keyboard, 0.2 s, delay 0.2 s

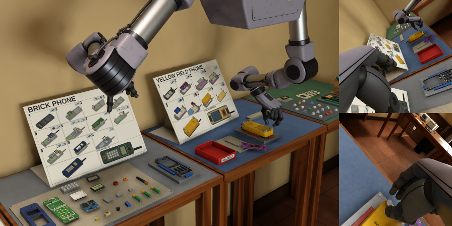R 414 696 1647, 0 100 0, 84 0 -54, 21, tips 15 29 125, 22 65 126, 5 64 125, -11 40 67, -27 38 60. L -176 474 1342, 14 98 11, -64 17 -75, 96, tips 15 12 123, 26 -105 124, 5 -106 125, -16 -106 122, -40 -102 103. Base. Camera 767, -1 36 93, 100 3 0

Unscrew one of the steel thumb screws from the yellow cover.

-
